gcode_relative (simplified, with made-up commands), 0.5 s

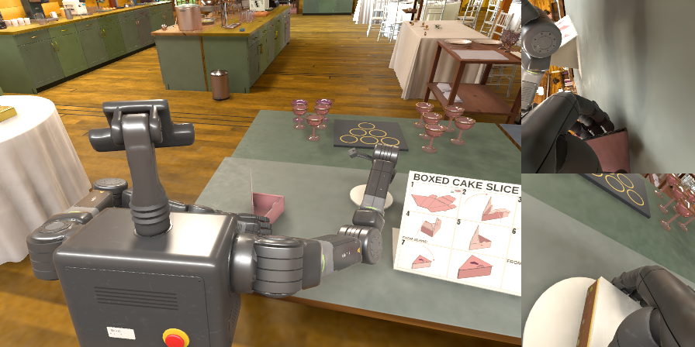R 640 -540 821, -1 4 -100, 93 -36 -2, 93, tips 15 -7 125, 21 104 125, 4 98 125, -13 98 122, -28 97 106. L 403 -134 801, 74 -23 -63, 30 95 0, 47, tips 15 -16 125, 21 -77 125, 4 -78 125, -13 -78 121, -28 -80 109. Base. Camera -343 -259 1508, 83 12 -54, 12 -99 -3

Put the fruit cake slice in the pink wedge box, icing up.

T1 G91 G1 X-2.3 Y13.0 Z44.8 A-0.4 B0.1 C0.5 S76.2
T2 G91 G1 X0.0 Y0.0 Z0.0 A0.0 B0.0 C0.0 S46.9
